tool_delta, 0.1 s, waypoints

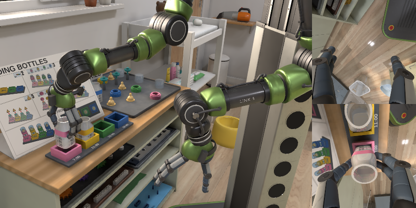R -271 490 850, 0 100 0, 86 0 -51, 44, tips 0 -31 145, 12 31 146, -12 31 146. L 100 545 675, -30 95 -5, 94 30 16, 126, tips 0 75 145, 12 -74 147, -12 -74 147. Base. Camera 592, 2 41 91, 100 -5 0

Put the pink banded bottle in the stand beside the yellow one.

R499500534500500501486t500515496i500487497m500487497 L500500500500500499500 B500500500
